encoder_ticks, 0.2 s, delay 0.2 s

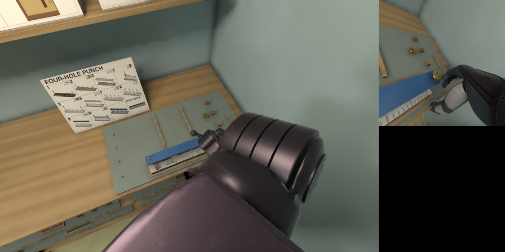R joints -27 5 19 110 -23 -77 79, 216 -374 125, 0 0 -100, 2 -100 0, 43, tips 12 9 105, 18 66 105, 5 63 104, -8 33 55, -18 33 50. Torso joints 923. Base. Head -48 60. Camera 91 -53 827, 33 -37 -87, -75 -67 0
1744,2109,2262,3302,1783,1172,2942,43,12,9,105,18,66,105,5,63,104,-8,33,55,-18,33,50,923,0,0,2048,1498,2733

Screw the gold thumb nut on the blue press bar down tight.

1788,2103,2236,3283,1758,1149,2946,47,12,8,104,20,69,105,5,69,105,-8,33,55,-18,33,49,923,0,0,2048,1500,2732
